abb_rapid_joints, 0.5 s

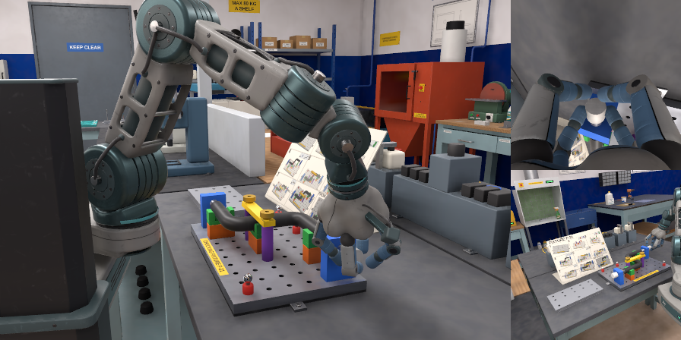R joints 122 2 22 106 -36 43 -157, -106 -540 90, 34 -26 -91, 51 86 -6, 33, tips 0 -21 152, 16 0 151, 0 31 157, -31 0 157. Torso joints 579. Base. Camera -761 -294 401, 97 -10 -22, -11 -99 -1
MoveAbsJ [121.8,1.7,22.4,106.4,-35.6,43.3,-156.9], vmax, fine, tool0;
g_MoveTo 33.0;
Set_thumb [0.0,-20.5,152.5];
Set_index [16.2,0.0,150.6];
Set_middle [0.0,31.5,156.6];
Set_ring [-31.0,0.0,156.5];
Set_torso [578.9];
Set_base [0.0,0.0,0.0];

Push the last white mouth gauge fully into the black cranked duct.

MoveAbsJ [121.0,1.4,21.2,108.5,-35.0,42.3,-156.7], vmax, fine, tool0;
g_MoveTo 18.3;
Set_thumb [0.0,-19.8,151.7];
Set_index [16.4,0.0,150.7];
Set_middle [0.0,13.7,149.1];
Set_ring [-13.2,0.0,148.9];
